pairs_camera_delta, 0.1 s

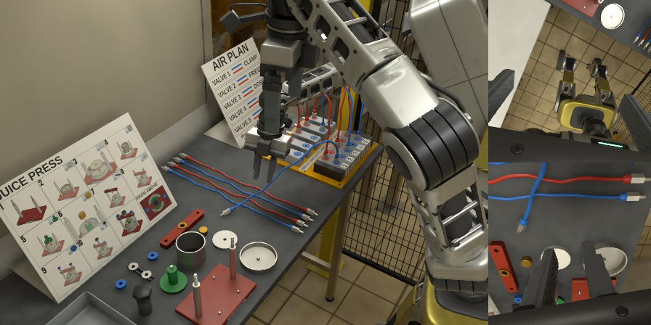R 50 36 1291, -11 90 43, 93 25 -28, 27. L 63 -89 766, 0 80 60, 35 -56 75, 110. Base. Camera 952, 0 -80 -60

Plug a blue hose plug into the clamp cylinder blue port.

R: position x=-31 y=+9 z=+19 rotation rx=-8.3 ry=+9.4 rz=+15.3 | L: position x=+1 y=+0 z=+0 rotation rx=+0.0 ry=+0.0 rz=+0.0 | base forward=+0 left=+0 turn_left=+0.0
